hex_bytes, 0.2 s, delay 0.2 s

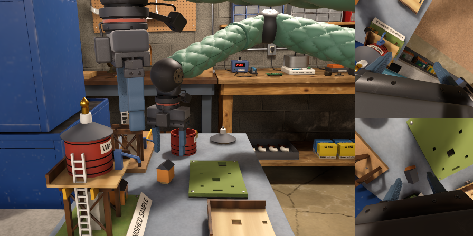R -28 319 859, 1 100 0, 92 -1 -39, 66. L -74 118 485, 0 100 0, 28 0 -96, 110. Base. Camera 416, -1 26 97, 100 2 0

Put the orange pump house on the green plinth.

8038037FD80080080067280A7FB7F9800800800000800800800
